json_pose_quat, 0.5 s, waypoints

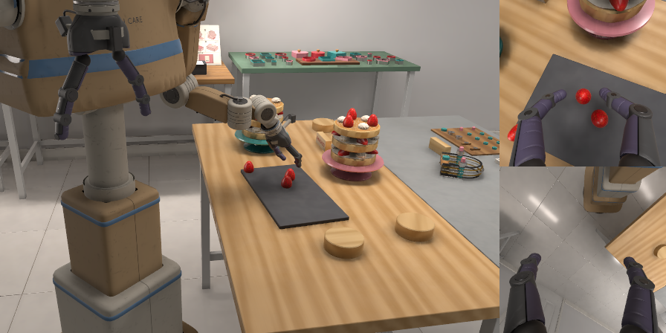R 366 -250 1300, 0 0 -100, 0 100 0, 126, tips 0 -74 146, 0 74 147. L 192 554 930, 11 56 -82, 98 -20 0, 51, tips 0 34 146, 0 -33 146. Base. Camera 941 -661 1522, -55 73 -40, 79 61 3
{"right": {"position": [0.366, -0.250, 1.300], "rotation": [0.001, 0.000, -1.000, 0.001], "gripper": 0.126, "thumb": [0.000, -0.074, 0.146], "index": [0.000, 0.074, 0.147]}, "left": {"position": [0.192, 0.554, 0.930], "rotation": [0.189, -0.741, -0.602, -0.231], "gripper": 0.051, "thumb": [0.000, 0.034, 0.146], "index": [0.000, -0.033, 0.146]}, "base": [0.000, 0.000, 0.000]}

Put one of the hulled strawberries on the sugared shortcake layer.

{"right": {"rotation": [0.002, 0.000, -1.000, 0.001]}, "left": {"position": [0.192, 0.553, 0.882], "rotation": [0.189, -0.741, -0.602, -0.230], "gripper": 0.034, "thumb": [0.000, 0.026, 0.146], "index": [0.000, -0.024, 0.146]}}
